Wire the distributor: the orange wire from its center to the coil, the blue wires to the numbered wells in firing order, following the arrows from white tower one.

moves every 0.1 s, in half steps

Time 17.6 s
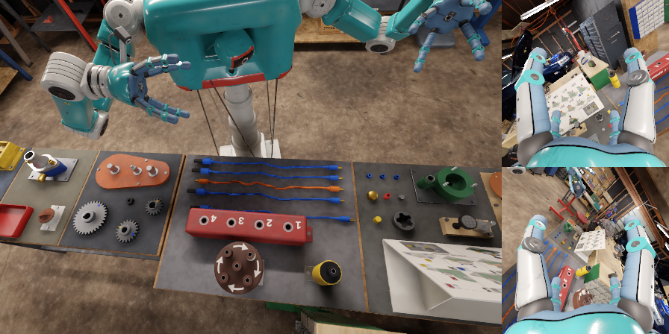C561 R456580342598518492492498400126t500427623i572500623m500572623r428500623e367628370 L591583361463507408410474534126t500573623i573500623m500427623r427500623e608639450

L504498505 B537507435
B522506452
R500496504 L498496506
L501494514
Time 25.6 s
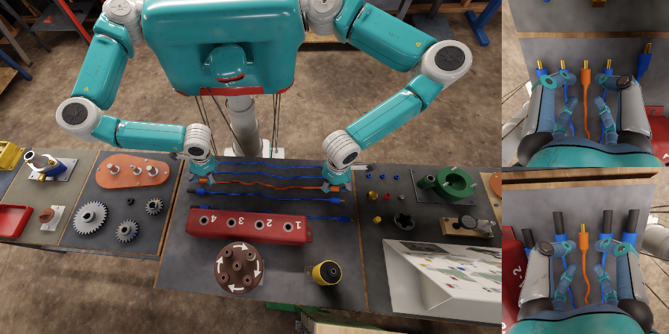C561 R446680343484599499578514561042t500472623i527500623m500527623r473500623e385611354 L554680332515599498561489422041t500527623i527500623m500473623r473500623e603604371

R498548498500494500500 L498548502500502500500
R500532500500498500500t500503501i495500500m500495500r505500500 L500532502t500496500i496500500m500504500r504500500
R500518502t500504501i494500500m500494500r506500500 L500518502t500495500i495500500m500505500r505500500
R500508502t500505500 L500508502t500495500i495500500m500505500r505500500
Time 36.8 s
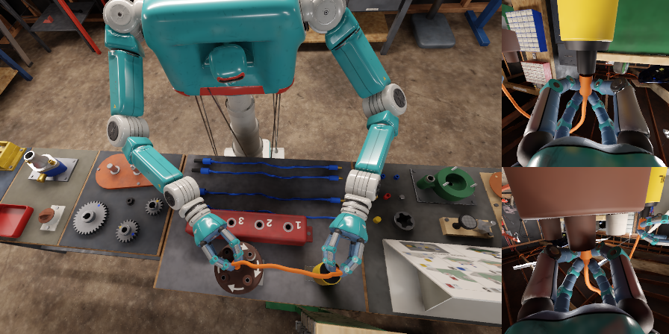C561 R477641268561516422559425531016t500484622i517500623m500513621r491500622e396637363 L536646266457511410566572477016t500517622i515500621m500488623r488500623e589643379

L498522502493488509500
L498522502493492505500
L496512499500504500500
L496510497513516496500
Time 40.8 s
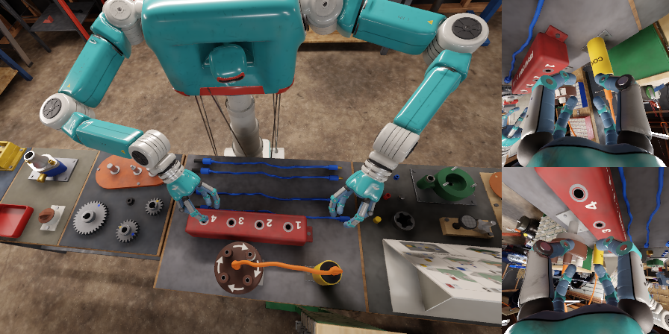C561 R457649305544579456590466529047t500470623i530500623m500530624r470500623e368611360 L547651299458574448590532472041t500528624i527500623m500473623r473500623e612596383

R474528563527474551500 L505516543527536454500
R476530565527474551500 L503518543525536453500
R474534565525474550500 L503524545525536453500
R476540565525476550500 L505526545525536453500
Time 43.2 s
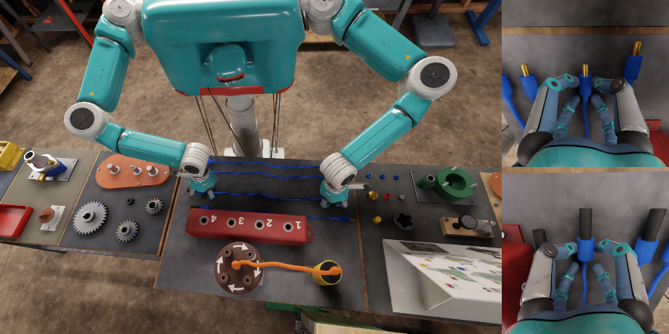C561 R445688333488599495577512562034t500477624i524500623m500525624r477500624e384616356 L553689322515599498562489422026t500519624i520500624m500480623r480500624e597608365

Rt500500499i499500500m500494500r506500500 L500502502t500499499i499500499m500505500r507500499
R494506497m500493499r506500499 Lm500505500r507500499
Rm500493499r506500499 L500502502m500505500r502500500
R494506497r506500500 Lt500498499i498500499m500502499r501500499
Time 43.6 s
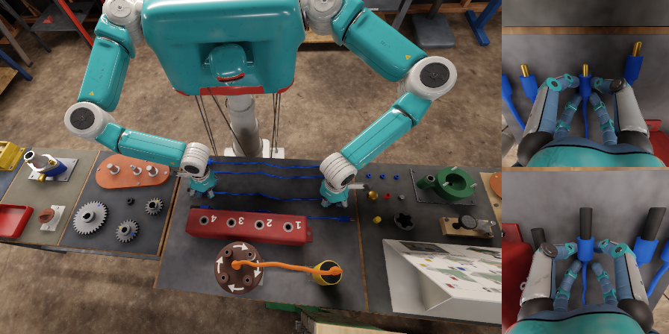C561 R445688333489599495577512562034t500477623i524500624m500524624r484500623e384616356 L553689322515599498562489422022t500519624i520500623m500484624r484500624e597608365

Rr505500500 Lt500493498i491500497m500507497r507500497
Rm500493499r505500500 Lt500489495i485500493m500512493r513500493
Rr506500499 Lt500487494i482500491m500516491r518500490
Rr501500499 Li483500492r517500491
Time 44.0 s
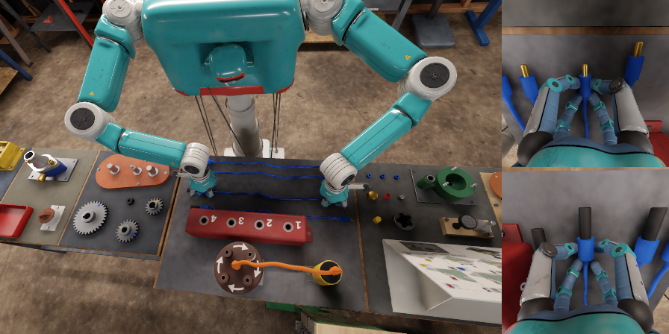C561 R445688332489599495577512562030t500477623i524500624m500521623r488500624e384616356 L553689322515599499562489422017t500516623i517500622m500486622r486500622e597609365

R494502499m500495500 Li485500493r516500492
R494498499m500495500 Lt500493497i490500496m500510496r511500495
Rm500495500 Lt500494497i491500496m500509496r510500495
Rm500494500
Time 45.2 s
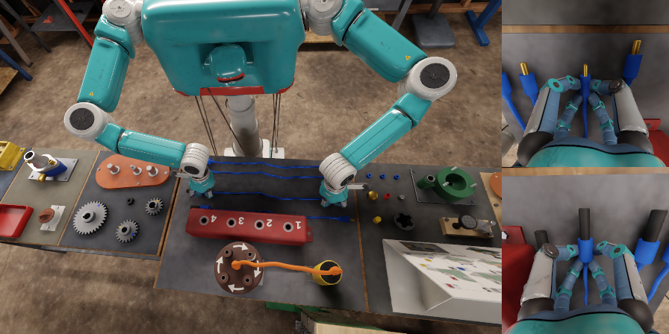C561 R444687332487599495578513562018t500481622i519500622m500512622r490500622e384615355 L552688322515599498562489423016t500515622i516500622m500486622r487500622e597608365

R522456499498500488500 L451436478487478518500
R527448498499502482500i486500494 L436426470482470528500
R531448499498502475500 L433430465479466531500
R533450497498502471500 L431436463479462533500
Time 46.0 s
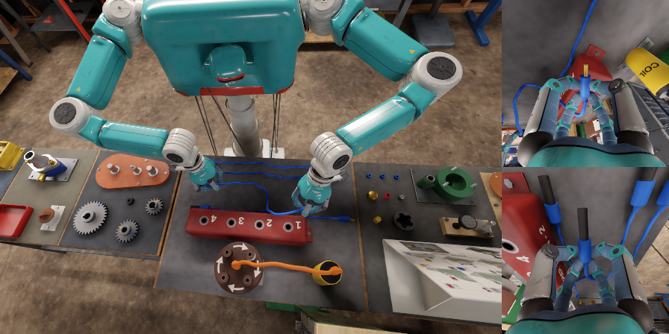C561 R458669331523597491579487560017t500482621i517500621m500512622r490500622e376613357 L524662306481592467593507465016t500515622i516500622m500486622r487500622e595605362

R531464497497504467500 L434450466476460537500
R531466497497504467500 L435450464476458537500
R531466499497502467500 L433452463476458537500
R531468499497502467500 L433452463476460535500t500493497i489500495m500511495r511500495
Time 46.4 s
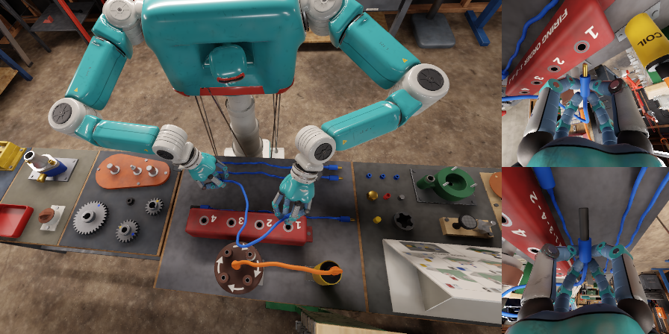C561 R465661330545588488575469559016t500482621i517500621m500511622r490500622e372616360 L510651297471578444595529491016t500515622i516500622m500486622r487500622e590610359

R529468496497502467500 L433450463476460535500
R529468498497502469500 L433452463477460533500
R526470500498502471500 L435456464479462531500t500491496i487500494m500512494r513500493
R522476499497502477500 L448462470482470526500t500492496i489500495m500511494r512500494
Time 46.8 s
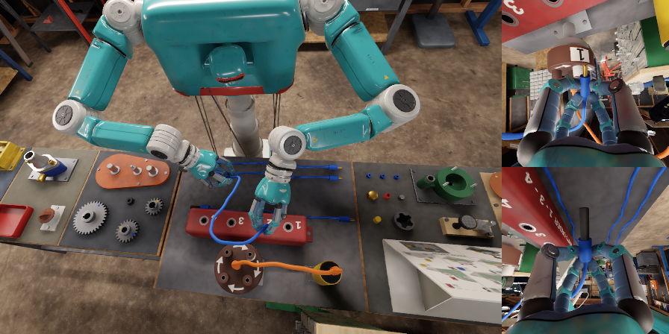C561 R471655329564575486567454559016t500482621i518500622m500511622r490500622e370620363 L495641288473559424585552511015t500515623i516500622m500487622r487500623e576619354

R518482499498500484500 L463472478487478518500
R512490502500500490500 L479482489492488511500t500493497i490500496m500510495r511500495
L490490498
R502496502 L498496502498498502500
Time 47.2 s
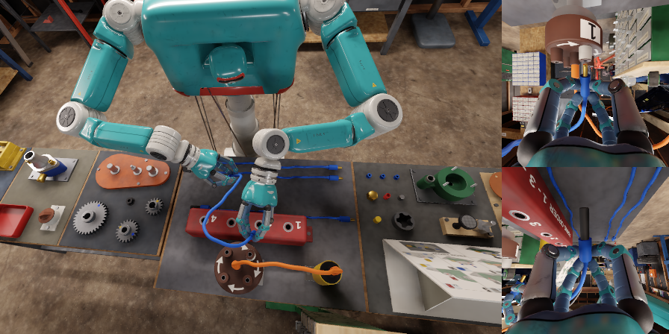C561 R474652328570570485563449559016t500482621i518500622m500511622r490500622e370623364 L489637285476552418578560516015t500515623i516500622m500487622r487500623e569622352

hold
L500498502
hold
hold
L498498498492502501500
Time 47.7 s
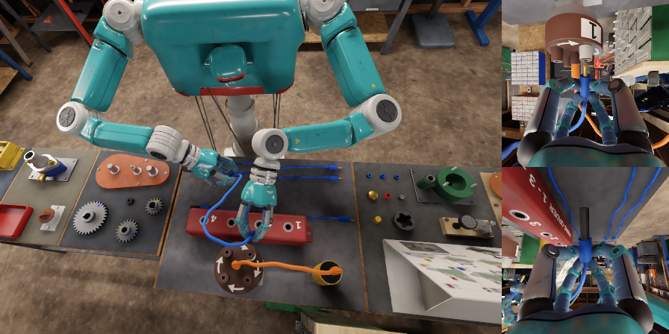C561 R474652328570570485563449559016t500482621i518500622m500511622r490500622e370623364 L489637285477551417578561516015t500515623i516500622m500487622r487500623e569622352

L498500490481500505500
L497504481468500509500
L493504477462500510500
L493506477464500509500t500492496i489500495m500511495r512500494
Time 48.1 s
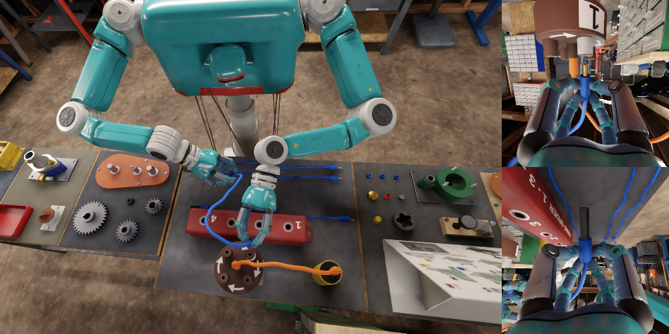C561 R474652328570570485563449559016t500482621i518500622m500511622r490500622e370623364 L488638280474532409574567502015t500515623i516500622m500487622r487500623e569629355

L495508479473500506500
L496506487485500504500
hold
L500498502
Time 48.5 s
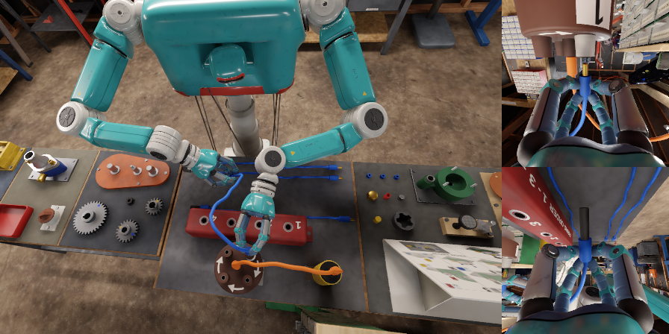C561 R474652328570570485563449559016t500482621i518500622m500511622r490500622e370623364 L487639277473519406572569493016t500516623i517500623m500487622r487500623e567634358

L502500502
hold
L500500502
hold
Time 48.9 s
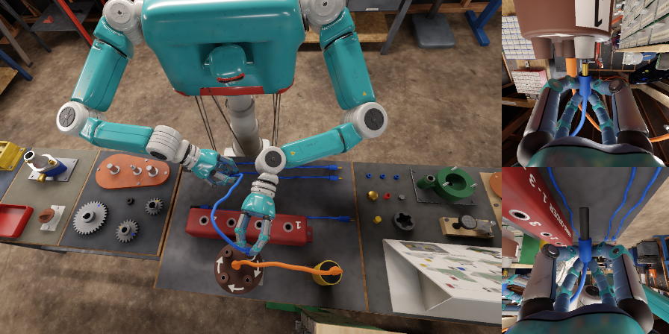C561 R474652328570570485563449559016t500482621i518500622m500511622r490500622e370623364 L487640277473519406572569493017t500517623i517500623m500487622r487500623e567634358

L500498502t500490495i486500494m500512494r513500493
hold
Lt500489495i486500493m500513493
Li485500493r514500492
hold
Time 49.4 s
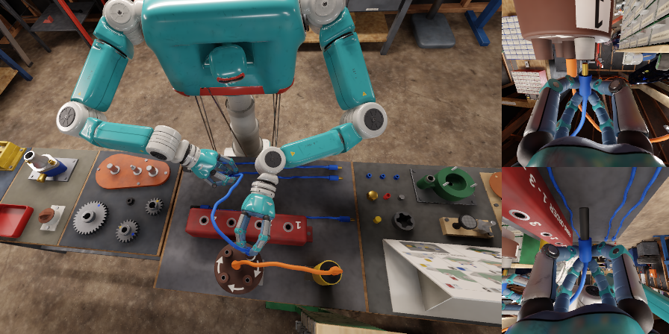C561 R474652328570570485563449559016t500482621i518500622m500511622r490500622e370623364 L487640277473519406572569494017t500517623i517500623m500487622r487500623e567634358

Lm500514493r515500492
hold
L500498502498500500500t500488494i484500492m500514492r515500491
L500500500494504501500m500515492r516500491
L500502500491506503500t500487494i483500492
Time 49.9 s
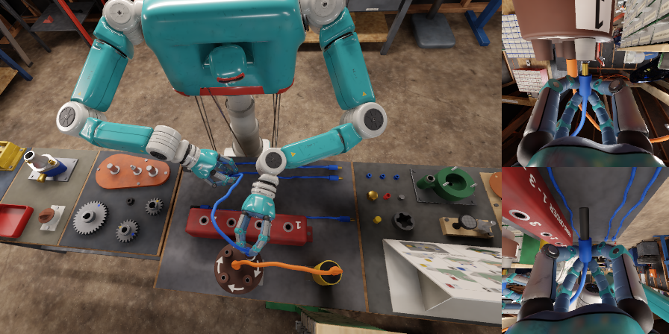C561 R474652328570570485563449559016t500482621i518500622m500511622r490500622e370623364 L487640277471517406571569490017t500517623i517500623m500487622r487500623e567635358

L500506500494504501500
L500510502e499504504
L497510504498492500500e488508502
L497508504500484500500
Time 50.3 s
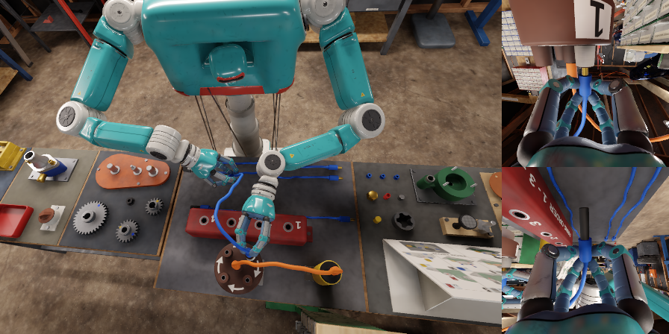C561 R474652328570570485563449559016t500482621i518500622m500511622r490500622e370622364 L487642277473514405571569490017t500517623i517500623m500487622r487500623e567636359

L500508502500486500500
L500506502
L500506502502498500500
hold
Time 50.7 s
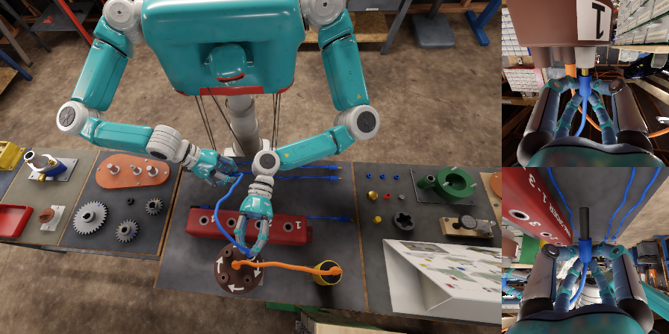C561 R474652329570570485563449559016t500482621i518500622m500511622r490500622e370622364 L487642277478514403572570493017t500517623i517500623m500487622r487500623e564638359

L502506500502502500500t500485492i480500489m500519489r520500488
L502510500504510499500t500478487i471500481m500527481r528500480
L502514498506516499500t500477486i470500480m500528480r530500479
L500518498509500497500i470500480r530500478
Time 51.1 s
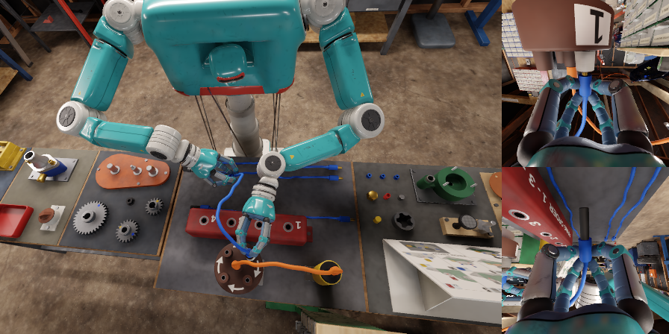C561 R474652329570570485563449559016t500482621i518500622m500511622r490500622e370622364 L487643276471516405571569490016t500516623i517500623m500487622r487500623e567637359

L498516500507482497500m500528480
L500516502500490500500
L504516503493510503500
L506516503489522504500
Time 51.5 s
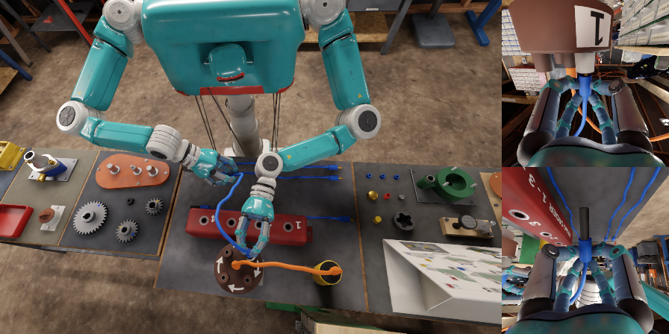C561 R474652329570570485563449559016t500482621i518500622m500511622r490500622e370622364 L487643277472512405571570488016t500516623i517500623m500487622r487500623e565638360

L504516503489518504500
L500514502498494502500
L496512499509474497500e460512494
L498512500510484498500e479498491
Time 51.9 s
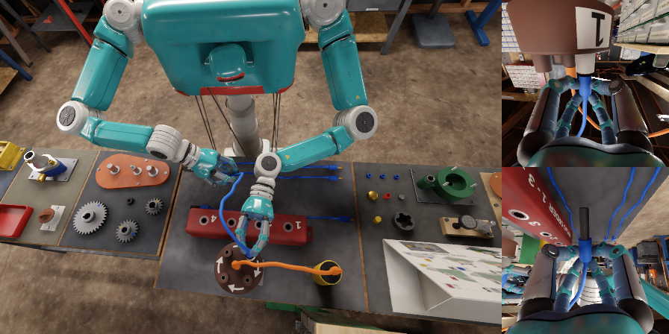C561 R474652329570570485563449559016t500482621i518500622m500511622r490500622e370622364 L487644277477510403571570491016t500516623i517500622m500487622r487500623e564641361

L500512500509506497500e511490496
L502512500506510499500
hold
hold
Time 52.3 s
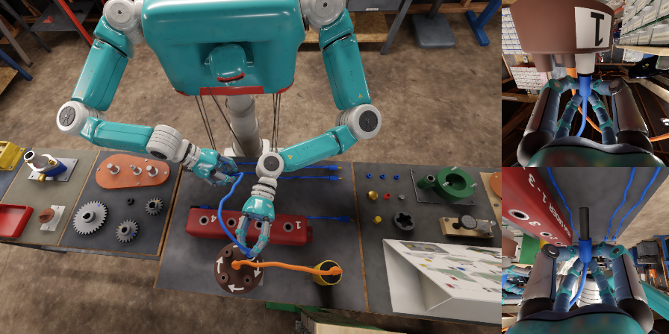C561 R474652329570570485563449559016t500482621i518500622m500511622r490500622e370623364 L487644277473512404571570489016t500516623i517500623m500487622r487500623e566639360

L500518502498496502500
L500522502491490503500
L500524502491488505500
L500522502493490503500
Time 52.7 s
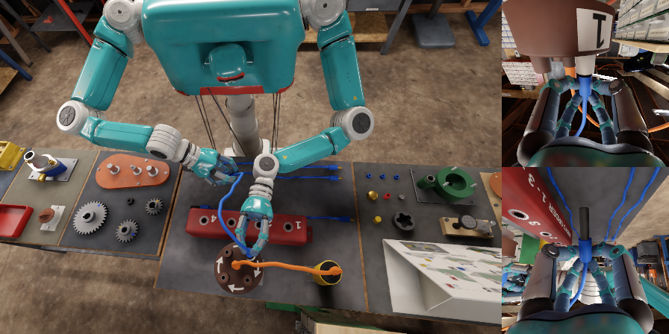C561 R474652329570570485563449559016t500482621i518500622m500511622r490500622e370622364 L487644277479504402570571487016t500516623i516500622m500487622r487500623e563643362

L500520500504504499500
L502518498515516496500
L503518496521518495500
L501516496525516494500
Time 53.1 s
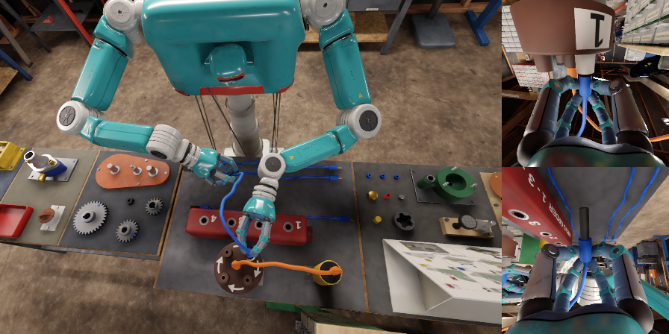C561 R474652329570570485563449559016t500482621i518500622m500511622r490500622e370622364 L487644277470512405570570487016t500516623i516500622m500487622r487500623e566640361

L501516496525512494500
L500516498521508495500
L500520502507492497500
L499520506492478501500
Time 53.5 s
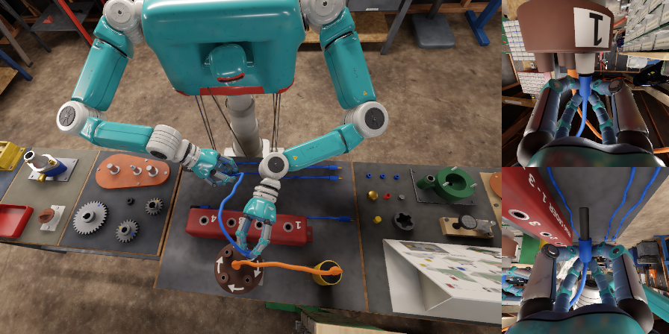C561 R474652329570570485563449559016t500482621i518500622m500511622r490500622e370622364 L487644276471519406572569491016t500516623i516500622m500487622r487500623e568635358

L499520506489486504500
L501520504493500503500
hold
hold
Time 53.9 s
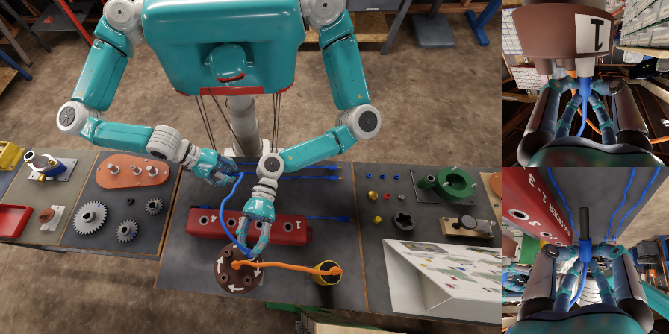C561 R474652329570570485563449559016t500482621i518500622m500511622r490500622e370623364 L487645277473512405571570489016t500516623i517500622m500487622r487500623e566639361

L500512502502500500500
hold
hold
L500502502e503494496
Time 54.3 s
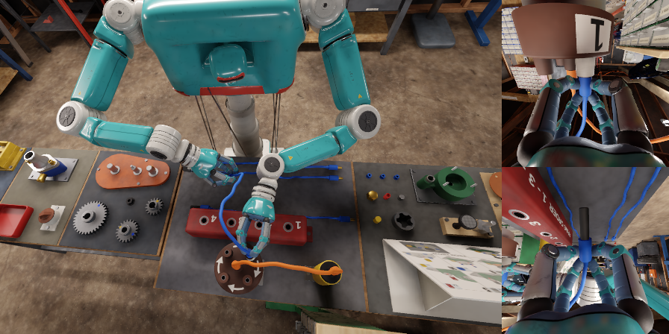C561 R474652329570570485563449559016t500482621i518500622m500511622r490500622e370622364 L487645277472512405570570489016t500516623i517500622m500487622r487500623e566640361

L502496502
L502494502
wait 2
Lt500480487i473500482m500525482r526500481
L500496502t500489493i484500491m500513492r514500491
Lt500500499i498500499m500498500r498500499
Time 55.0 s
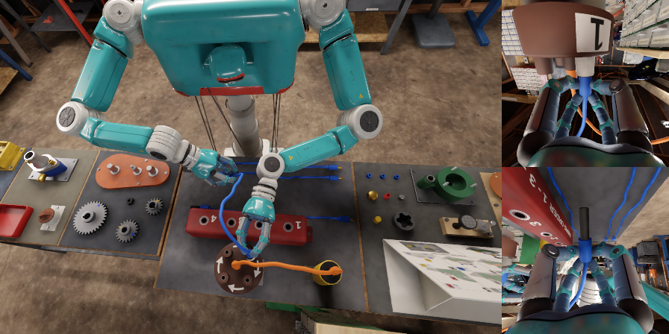C561 R474652328570570485563449559016t500482621i518500622m500511622r490500622e370622364 L487645277473513405570570490017t500517623i517500622m500487622r487500623e566638360

L501498506t500504500i504500500m500492501r492500500
L503496517i504500501m500491502r491500501
L509494532502500498500t500503500m500492502r492500501
L519486560513500496500t500501500m500497501r497500501
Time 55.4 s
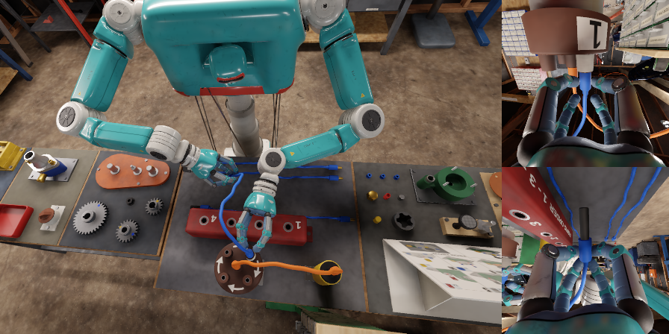C561 R474652328570570485563449559016t500482621i518500622m500511622r490500622e370622364 L489644281473515405571570491029t500521623i521500623m500479624r478500623e568639361

R506496501498502498500 L530482582524502491500e553476508
R525498496497512495500 L550488583533510485500t500499500i499500500r501500500e576450506
R549500487495522493500 L570500572542518478500t500504500i504500500m500496500r497500500
R575502475494534489500 L582510559545522473500t500512500i512500500m500488500r488500500
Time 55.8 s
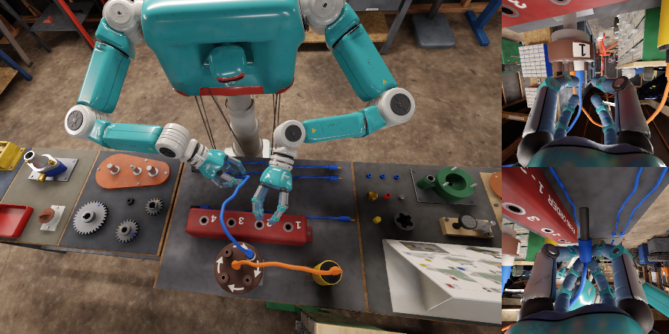C561 R481652326571566475567448552016t500482621i518500622m500511622r490500622e374625363 L501644298469543415580561502033t500523623i523500623m500477624r477500623e584629363

R591502463492544487500 L583514551545524473500t500513500i513500500m500487500r487500500
R596502456490548484500 L584514545545526473500
R595502450490548484500 L584516543543528472500
R583504450492542487500 L584518543543528472500
